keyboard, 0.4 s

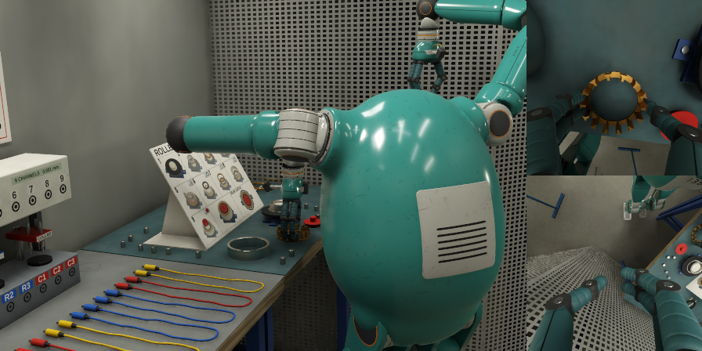R 463 212 1824, 1 100 1, -95 1 -30, 19, tips 0 -19 145, 12 17 146, -12 17 146. L 65 554 1657, -1 100 1, 26 0 97, 82, tips 0 51 145, 12 -47 146, -12 -48 146. Base. Camera 577, -1 24 97, 100 3 0

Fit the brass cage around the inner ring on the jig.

L> a1 r22 w7 q1 x15
